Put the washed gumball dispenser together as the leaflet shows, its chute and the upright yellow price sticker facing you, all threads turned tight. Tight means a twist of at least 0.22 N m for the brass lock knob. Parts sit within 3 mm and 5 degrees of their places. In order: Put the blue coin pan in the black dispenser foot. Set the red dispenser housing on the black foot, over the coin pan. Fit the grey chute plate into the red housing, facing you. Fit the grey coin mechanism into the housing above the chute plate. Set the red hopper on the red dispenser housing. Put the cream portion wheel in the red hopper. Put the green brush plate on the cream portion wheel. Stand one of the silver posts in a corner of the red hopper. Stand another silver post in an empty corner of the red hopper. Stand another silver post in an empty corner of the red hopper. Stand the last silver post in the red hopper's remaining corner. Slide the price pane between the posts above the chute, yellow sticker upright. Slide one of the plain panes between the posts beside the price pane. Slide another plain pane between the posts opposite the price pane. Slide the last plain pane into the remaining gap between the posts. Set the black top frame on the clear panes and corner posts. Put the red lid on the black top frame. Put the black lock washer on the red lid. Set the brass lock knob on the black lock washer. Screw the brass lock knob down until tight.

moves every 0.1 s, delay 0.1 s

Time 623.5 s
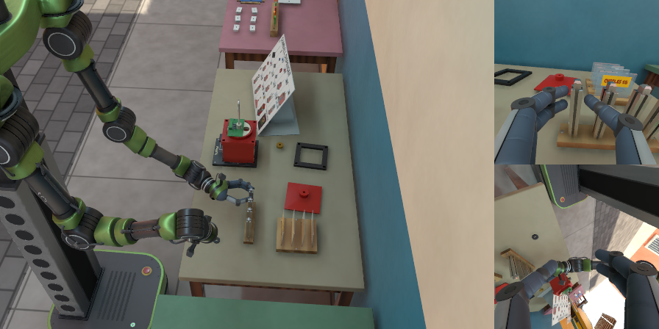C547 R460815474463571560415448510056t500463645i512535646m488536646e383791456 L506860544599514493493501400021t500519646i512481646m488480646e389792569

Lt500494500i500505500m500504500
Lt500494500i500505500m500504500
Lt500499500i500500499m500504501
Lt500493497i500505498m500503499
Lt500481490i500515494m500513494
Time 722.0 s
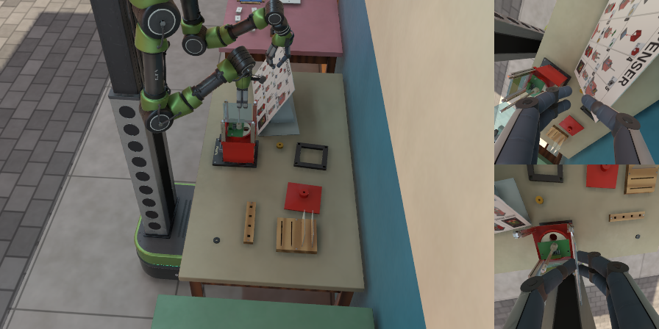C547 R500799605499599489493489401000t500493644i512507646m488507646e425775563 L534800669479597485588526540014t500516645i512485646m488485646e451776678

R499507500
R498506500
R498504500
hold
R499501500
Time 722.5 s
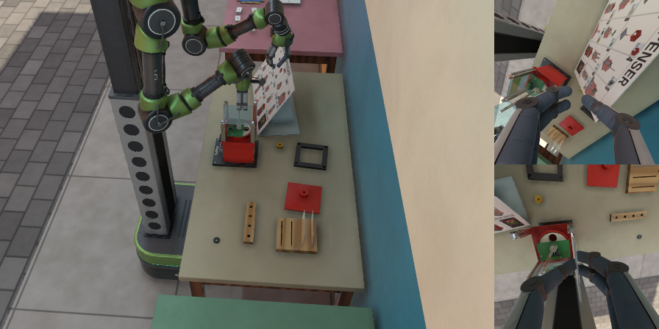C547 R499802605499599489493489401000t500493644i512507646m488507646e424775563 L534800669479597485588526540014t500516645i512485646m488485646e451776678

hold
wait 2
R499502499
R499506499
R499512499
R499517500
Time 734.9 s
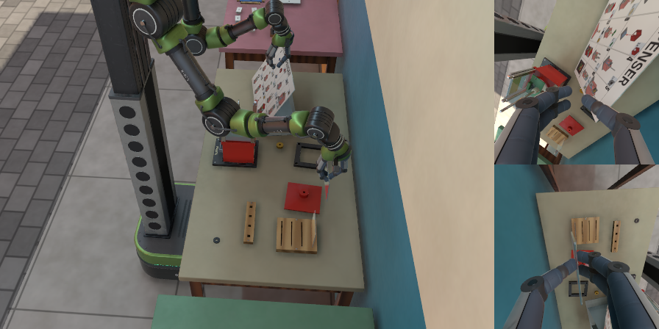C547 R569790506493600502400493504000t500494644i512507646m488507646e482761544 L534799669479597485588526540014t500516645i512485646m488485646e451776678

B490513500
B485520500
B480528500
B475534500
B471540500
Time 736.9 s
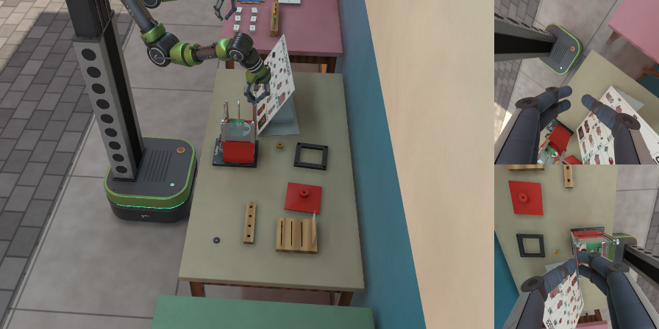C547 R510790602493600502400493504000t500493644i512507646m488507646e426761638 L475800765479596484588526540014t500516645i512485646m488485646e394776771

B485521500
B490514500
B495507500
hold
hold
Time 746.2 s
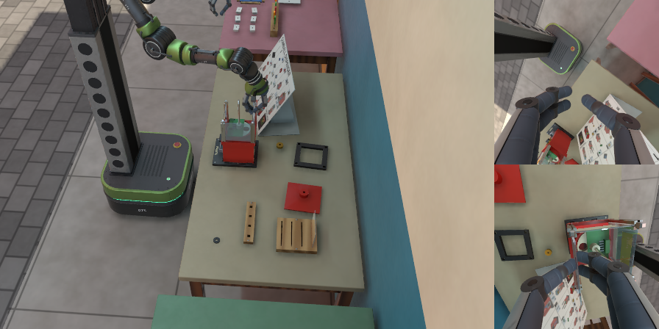C547 R510816614490600502401490509000t500493644i512507646m488507646e419762651 L470799773479597485588526540014t500516645i512485646m488485646e388776782

R499518501
R499513501
R499508501
R499505501
hold
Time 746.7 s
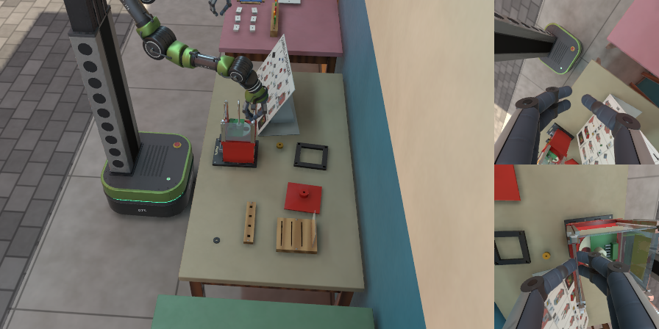C547 R510824614491600502401490509000t500493644i512506646m488507646e419762651 L470799773479597485588526540014t500516645i512485646m488485646e388776782

hold
hold
hold
Rt500513494i500486493m500486493
Rt500499500i500499500m500499500
Rt500499500i500501500m500501500
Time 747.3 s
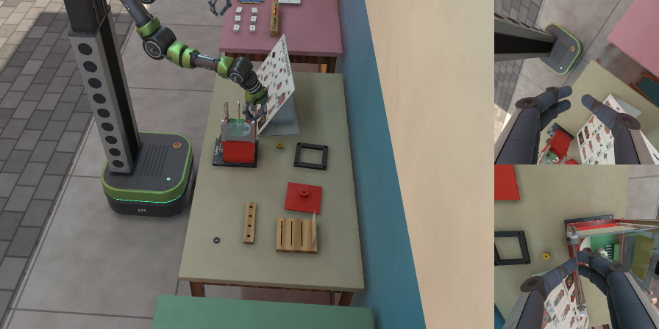C547 R510825614491600502401491509000t500492645i512507646m488507646e419762651 L470799773479597485588526540014t500516645i512485646m488485646e388776782

Rt500498500i500503500m500503500
Rt500498499i500504499m500504499
Rt500495500i500506500m500506500
Rt500494500
Rt500496501
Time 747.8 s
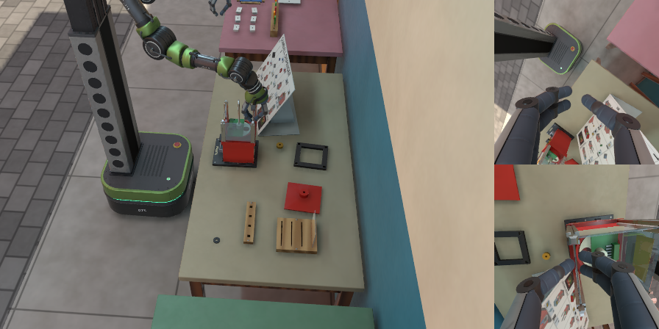C547 R510825614491600502401491509008t500487645i512512646m488513646e419762651 L470799773479597485588526540014t500516645i512485646m488485646e388776782

hold
Ri500501500
R499497500t500499500
R499494500
R499489500
R498485501
R498479501
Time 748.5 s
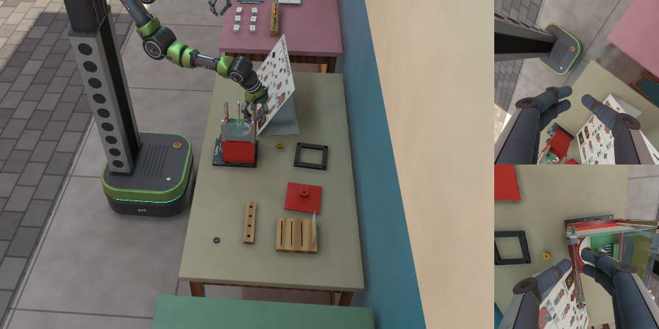C547 R510823614491600502401491509014t500484645i512515646m488515646e419762651 L470799773479597485588526540014t500516645i512485646m488485646e388776782

R498473501
R496463500500500499500
R492451499499500497500
R481449497499500495500
R466455494499500493500
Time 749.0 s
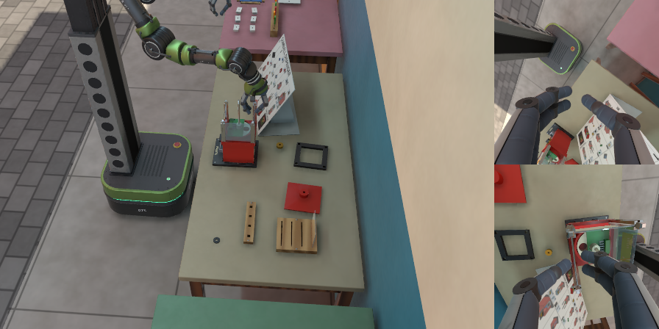C547 R509812614492600501401492509014t500484645i512515646m488515646e418762652 L470800773479597485588526540014t500516645i512485646m488485646e388776782

R455470491499500493500
R449485490499500493500
R453494491499500495500
R460496492500500496500
R471495494
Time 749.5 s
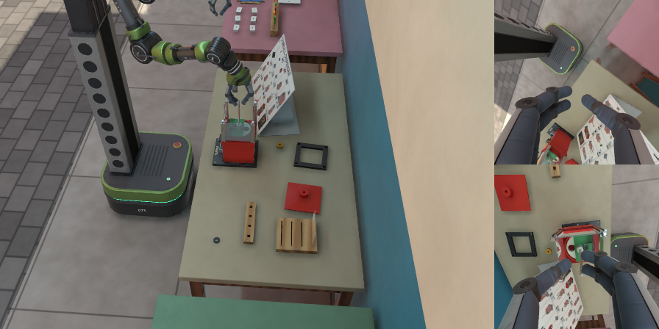C547 R494800611502600500400502509014t500484645i512515646m488515646e404769655 L470799773479597485588526540014t500516645i512485646m488485646e388776782

R480494496
R487495498500500499500
hold
hold
hold
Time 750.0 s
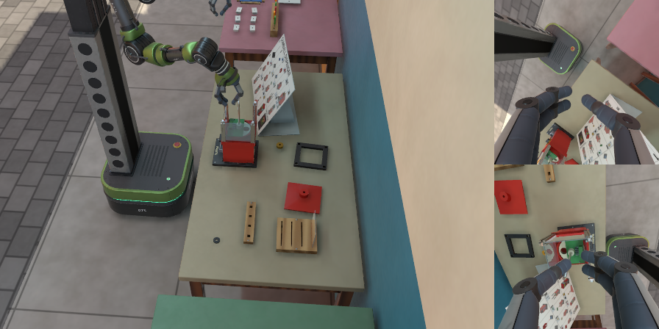C547 R486799609504600500400504509014t500484645i512515646m488515646e398771656 L470800773479597485588526540014t500516645i512485646m488485646e388776782

hold
hold
B501499500
B505494500
B510488500
B516481500
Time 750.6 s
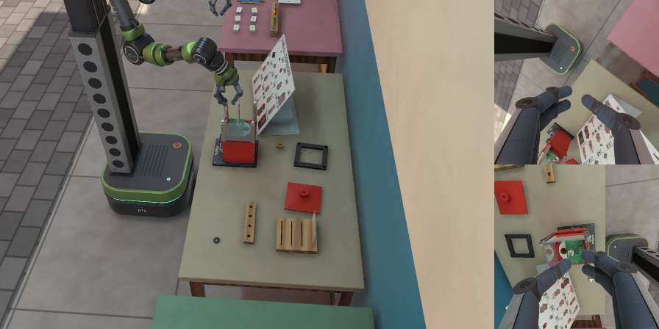C547 R486798608504600500400504509014t500484645i512515646m488515646e399771655 L471799772479597484588526540014t500516645i512485646m488485646e388776781

B521475500
B526469500
B530464500
B535460500
B538456500
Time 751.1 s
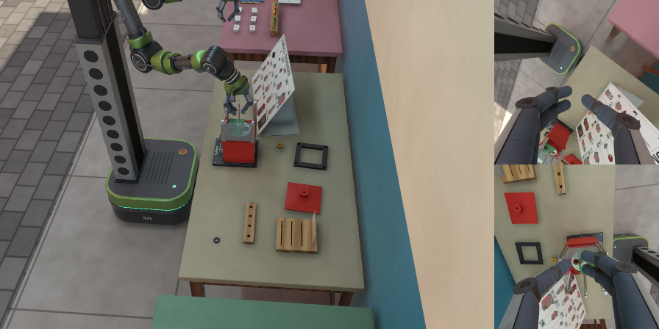C547 R497799593504600500400504509014t500484645i512515646m488515646e409771640 L481800757479597485588526540014t500516645i512485646m488485646e399776766

B541452500
B543449500
B545447500
B546445500
B547444500
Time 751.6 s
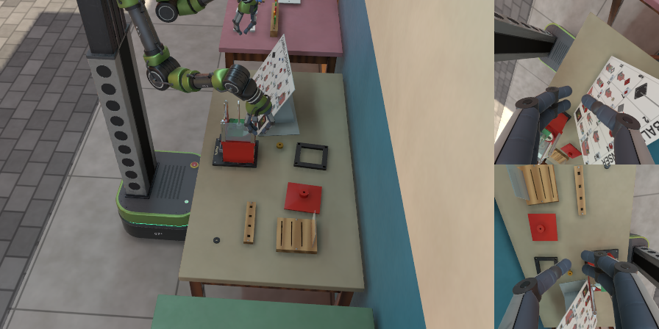C547 R517799565504600500400504509014t500484645i512515646m488515646e429771613 L501800729479597485588526540014t500516645i512485646m488485646e419776739

B547445500
B546446500
B544447500
B542450500
B540454500
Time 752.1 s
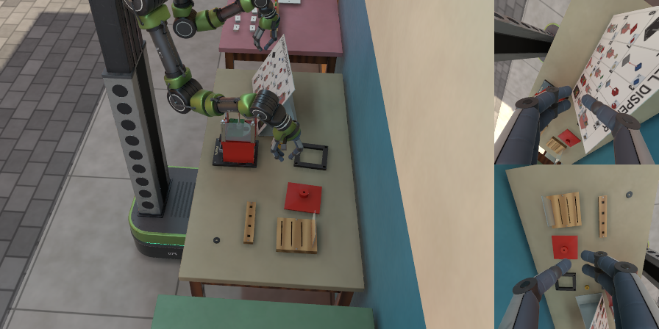C547 R539799534504600500400504509014t500484645i512515646m488515646e451771581 L523800698479597485588526540014t500516645i512485646m488485646e440776707

B537457500
B533461500
B528467500
B523472500
B518478500
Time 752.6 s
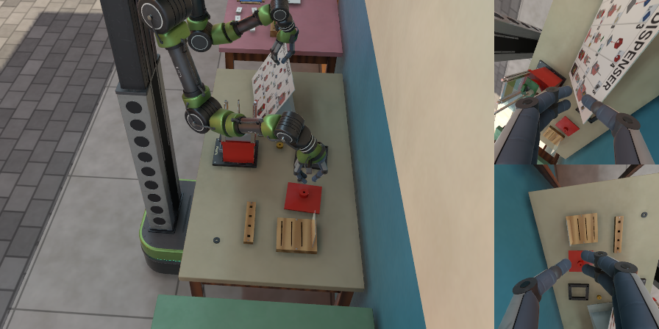C547 R556799510504600500400504509014t500484645i512515646m488515646e467771558 L540800674479597485588526540014t500516645i512485646m488485646e457776684

B514484500
B508491500
hold
hold
hold
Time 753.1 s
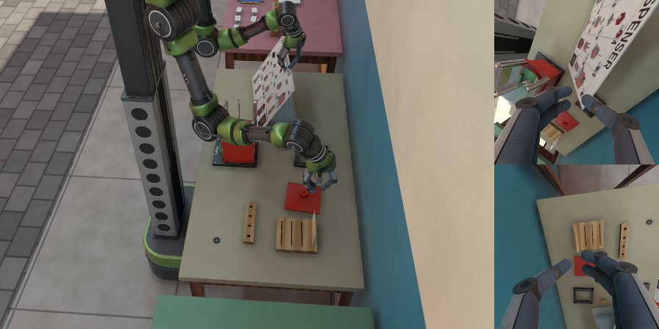C547 R561799502504600500400504509014t500484645i512515646m488515646e473771550 L545800666479597485588526540014t500516645i512485646m488485646e462776676

hold
hold
hold
R500509500
R500519501
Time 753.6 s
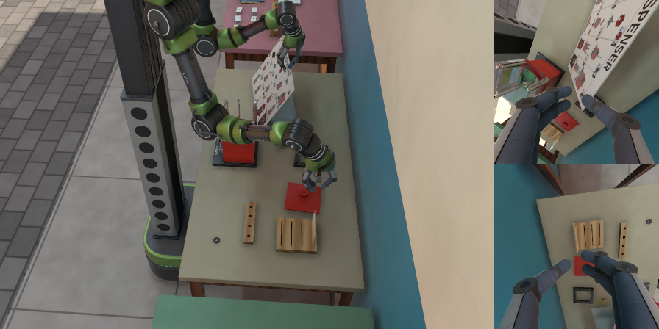C547 R561799503504600500400504509014t500484645i512515646m488515646e473771550 L545799667479597485588526540014t500516645i512485646m488485646e463776676

R499533503
R500545504
R501557504
R502566503500499500500
R502571503
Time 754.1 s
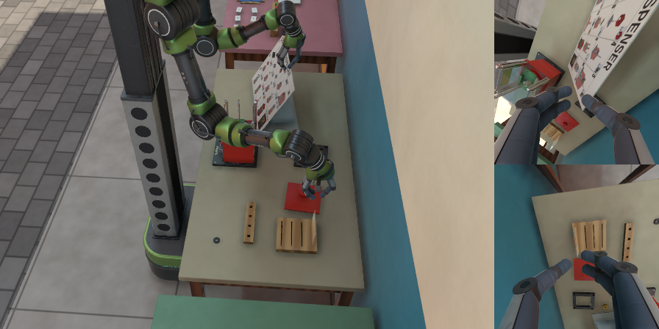C547 R561812503504600500400504509014t500484645i512515646m488515646e471772552 L545799667479597485588526540014t500516645i512485646m488485646e462776676

R502572503
R501567503
R501559503499499499500
R500548502
R500537502
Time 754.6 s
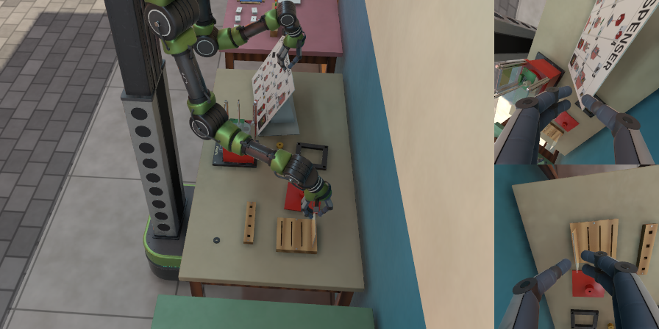C547 R563839504504600500400504508014t500484645i512515646m488515646e471772552 L545799667479597485588526540014t500516645i512485646m488485646e462776676

R499526502
R499517501
R499510501
hold
hold
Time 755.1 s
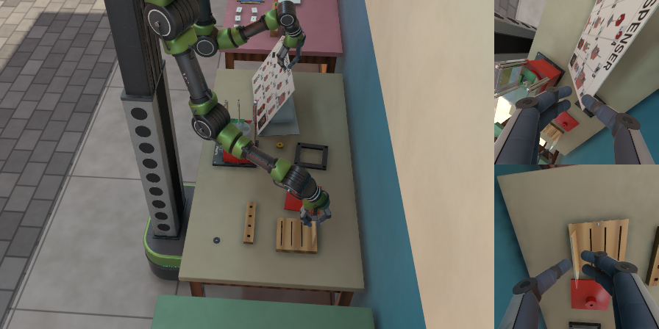C547 R563850505504600500400504507014t500484645i512515646m488515646e473771551 L545799667479597485588526540014t500516645i512485646m488485646e462776676

R500500500
hold
hold
hold
R502502499
R505506498
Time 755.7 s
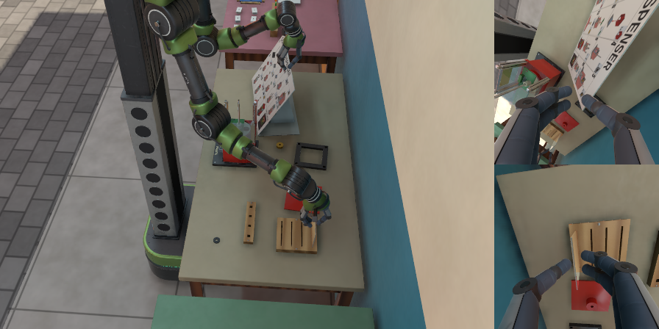C547 R563851505504600500400504507014t500484645i512515646m488515646e473771551 L545799667479597485588526540014t500516645i512485646m488485646e462776676

R505513498
R503519499
R501518500
R500514501
hold
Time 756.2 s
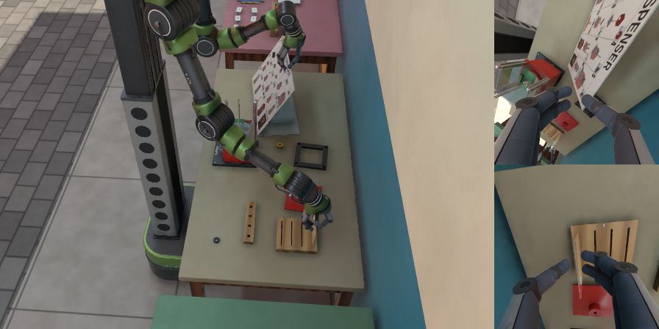C547 R565856504504600500400504507014t500484645i512515646m488515646e477770549 L545799667479597485588526540014t500516645i512485646m488485646e462776676

hold
hold
hold
Rt500504500i500496500m500496500
hold
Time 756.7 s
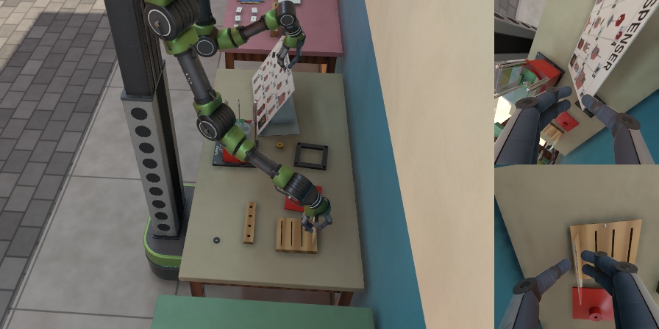C547 R565858504504600500400504507014t500484645i512515646m488515646e477770548 L545799667479597485588526540014t500516645i512485646m488485646e462776676

Rt500504500i500495500m500495500
Rt500504500i500495500m500495500
Rt500504500i500495500m500495500
Rt500504500i500495500m500495500
Rt500501500i500498500m500498500
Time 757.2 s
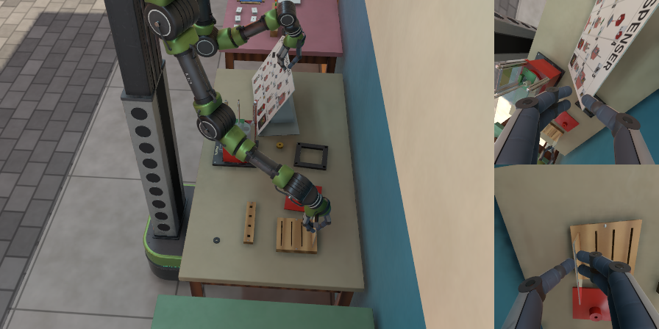C547 R565858504504600500400504507002t500490645i512508647m488508647e477770548 L545799667479597485588526540014t500516645i512485646m488485646e462776676

Rt500511495i500492496m500491496
Rt500523486i500483490m500483490
Rt500530480i500476486m500476486
R499499500i500477487
R499499500500500500500
hold
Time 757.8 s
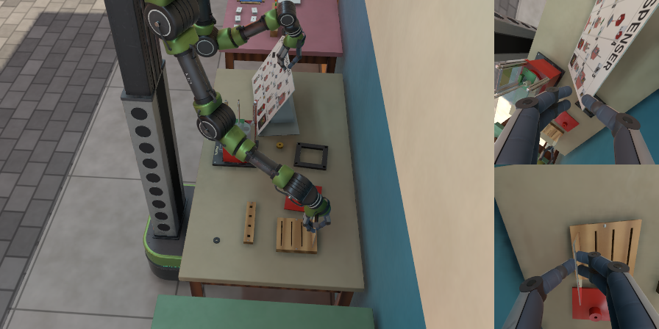C547 R565858504504600500400504507000t500492644i512506646m488506646e477770548 L545799667479597485588526540014t500516645i512485646m488485646e462776676

R499498500
R499494500
R498488501
R496477502
R493467506
R490455517
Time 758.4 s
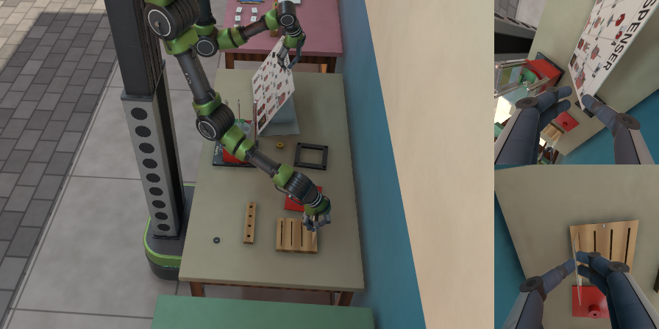C547 R564855504504600500400504507000t500493644i512506646m488506646e476770549 L545799667479597485588526540014t500516645i512485646m488485646e462776676

R488447530t500526483
R487445544
R487448553t500525485i500475486m500475485
R486453560
R486458565
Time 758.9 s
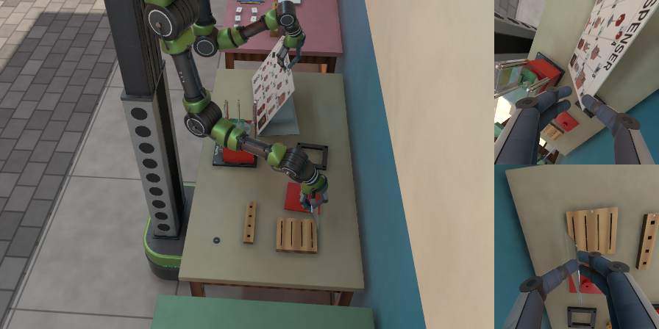C547 R561837515505600499400505507000t500495642i512507647m488507647e465774558 L545799667479597485588526540014t500516645i512485646m488485646e462776676

R484464568501499501500t500523486i500474484m500474484
R482468569501497500500
R478471569501488501500
R476472568502478501500
R474471568502471502500
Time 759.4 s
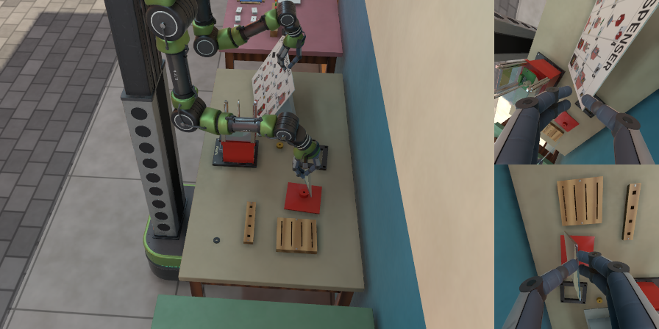C547 R555822541504600499400504503000t500495642i512507647m488507647e452776566 L545800667479597485588526540014t500516645i512485646m488485646e463776676

R473470567502468502500
R473469566501468502500t500522487m500473484
R472469566501469502500
R472468566501470503500
R471468566500471503500
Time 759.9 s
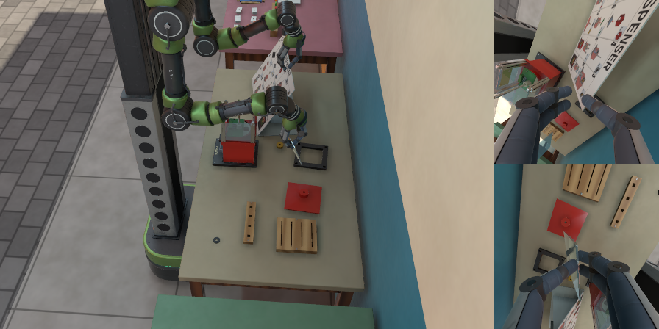C547 R544811568502600501407502464000t500495642i512507647m488507647e443776567 L545800667479597485588526540014t500516645i512485646m488485646e463776676

R471468565500471503500
R470468565499471503500
R468469564499470503500
R466470564498469503500
R463473564498467503500t500522488i500473483m500473483
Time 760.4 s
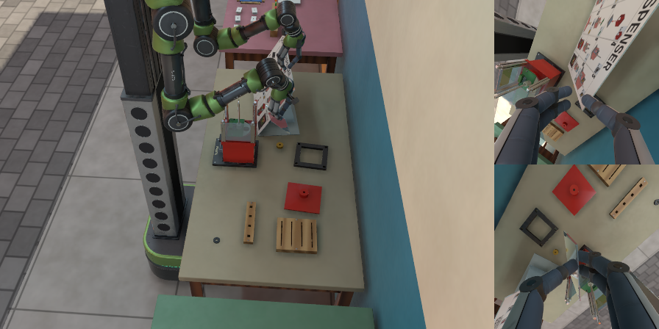C547 R533798593498600499427498432000t500495642i512507647m488507647e443776565 L545800667479597485588526540014t500516645i512485646m488485646e463776676

R460477564497466503500
R456484563496466502500
R453491560496467502500
R454499555496470501500
R458504548497475501500
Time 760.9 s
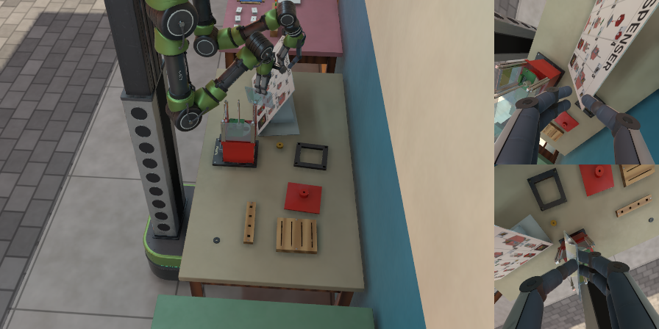C547 R517790617497600492463492407000t500494642i512507646m488507647e449776566 L545800667479597485588526540014t500516645i512485646m488485646e463776676

R465508539498481501500t500521489
R472510530499486501500
R481510520500490501500
R488509512500493500500
R493507506
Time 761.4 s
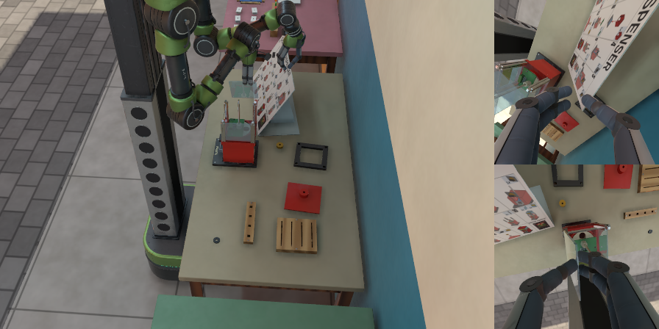C547 R504793632499599488489488401000t500494642i512507646m488507647e450776567 L545800667479597485588526540014t500516645i512485646m488485646e463776676

R496504503500498500500
Rm500472482
hold
R499500500
hold
hold
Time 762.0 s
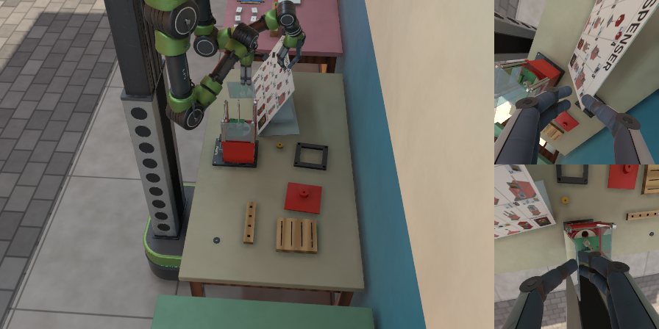C547 R503795634499599488492488401000t500494643i512507646m488507647e450776567 L545800667479597485588526540014t500516645i512485646m488485646e463776676

Rt500520490i500472482
hold
R498500499
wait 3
R499500499499500500500
R498499501496499501500
R496499503491499502500
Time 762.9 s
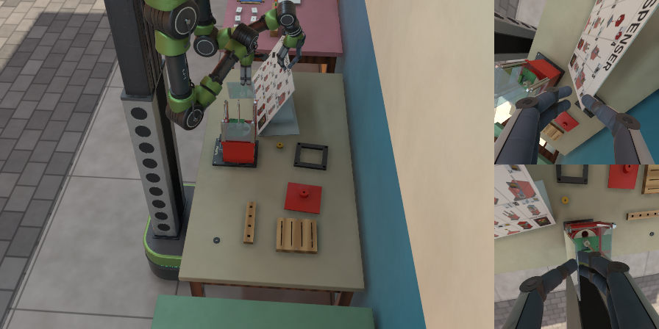C547 R503795634499599488492488401000t500494643i512507646m488507646e449776567 L545800667479597485588526540014t500516645i512485646m488485646e463776676

R495499504488499502500
R495499505487499502500
R496499503490499502500t500520491m500471481
R497499502
R498501500
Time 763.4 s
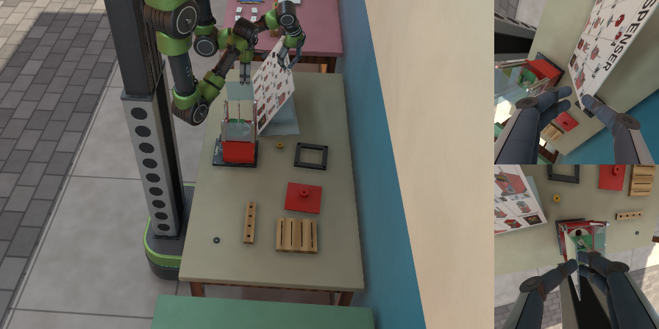C547 R502795635497597474494474404000t500494643i512507646m488507646e454776573 L545800667479597485588526540014t500516645i512485646m488485646e463776676

R499504499
R499506499
R499507499
R499507500
R499506500
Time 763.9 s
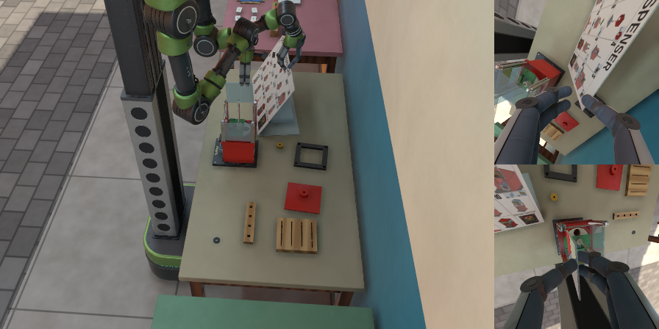C547 R501796635496596472495472404000t500494643i512507646m488507646e454775573 L545800667479597485588526540014t500516645i512485646m488485646e463776676

R499504500
hold
hold
hold
Rt500520490i500471481m500471480
R498497499
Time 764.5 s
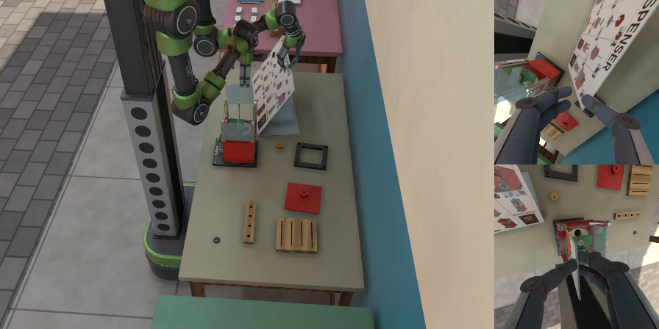C547 R501798635496596472495472404000t500494643i512507646m488507646e454776572 L545800667479597485588526540014t500516645i512485646m488485646e463776676

R498495499
R498493500501501500500
R498492500
R499496500
R499500500
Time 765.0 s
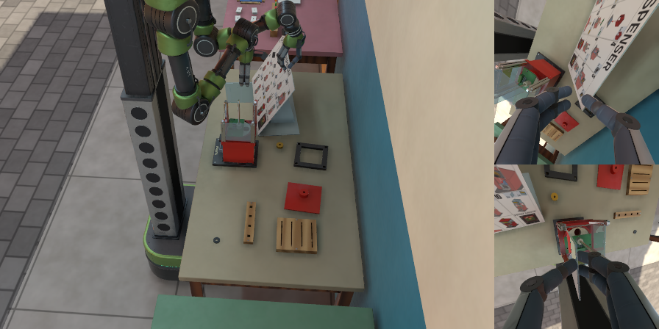C547 R501796635496596473494473404000t500494644i512507646m488507646e454776573 L545800667479597485588526540014t500516645i512485646m488485646e463776676

R499504500
R499506499
R499507499
R499507499t500519491
R499507500
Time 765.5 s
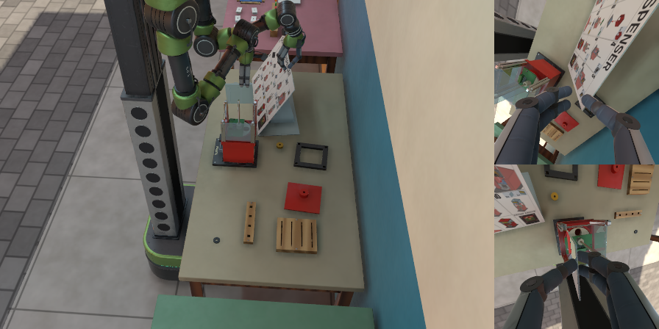C547 R501798635496596473494473404000t500494644i512507646m488507646e454776572 L545800667479597485588526540014t500516645i512485646m488485646e463776676

R498507500
R498508499
R498508499
hold
R499498499
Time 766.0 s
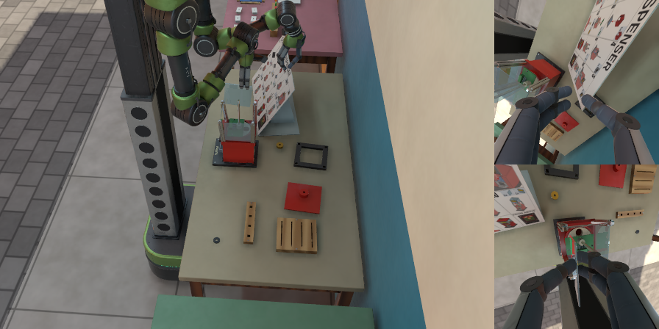C547 R501801635495596473494473404000t500493644i512507646m488506645e453776571 L545800667479597485588526540014t500516645i512485646m488485646e463776676

hold
hold
hold
hold
hold
R499494500t500521489i500471480m500473482
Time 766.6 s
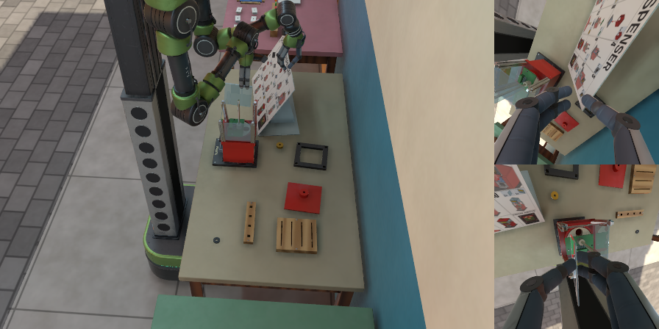C547 R501800635495596473494473404000t500493644i512506646m488505645e453776571 L545800667479597485588526540014t500516645i512485646m488485646e463776676

R499489499
R498485500
R498485500
R499488500
R499492500
